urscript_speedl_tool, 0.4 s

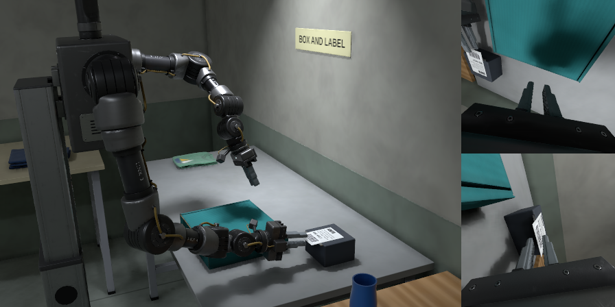R 190 702 1303, 92 17 35, 16 -99 6, 18. L 57 606 1556, 37 92 -13, -34 26 90, 20. Base. Camera 781, -1 30 95, 100 4 0

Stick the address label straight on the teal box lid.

speedl(in_tool([0.000, 0.002, 0.039, 0.00, 0.00, 0.00]), a=5) # right
rq_move(223) # right
speedl(in_tool([0.000, 0.000, 0.000, 0.00, 0.00, 0.00]), a=5) # left
rq_move(210) # left
set_base([0.000, 0.000, 0.000])
